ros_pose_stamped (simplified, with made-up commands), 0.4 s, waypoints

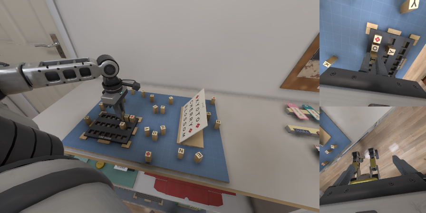R 289 -170 264, 0 0 -100, 0 -100 0, 110. L 319 423 63, 0 -1 -100, -91 -42 0, 17. Base. Head 37 40. Camera 108 51 432, 61 46 -65, 60 -80 0
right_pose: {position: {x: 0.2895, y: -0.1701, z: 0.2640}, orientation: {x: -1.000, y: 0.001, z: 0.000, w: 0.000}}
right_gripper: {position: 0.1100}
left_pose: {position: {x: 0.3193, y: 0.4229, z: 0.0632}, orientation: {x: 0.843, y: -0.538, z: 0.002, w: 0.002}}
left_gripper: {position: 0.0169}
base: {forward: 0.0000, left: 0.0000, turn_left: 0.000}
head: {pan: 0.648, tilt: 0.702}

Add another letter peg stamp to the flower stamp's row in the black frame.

right_pose: {position: {x: 0.2894, y: -0.1700, z: 0.2643}, orientation: {x: -1.000, y: 0.001, z: 0.000, w: 0.000}}
left_pose: {position: {x: 0.3192, y: 0.4226, z: 0.0464}, orientation: {x: 0.843, y: -0.538, z: 0.002, w: 0.002}}
left_gripper: {position: 0.0000}
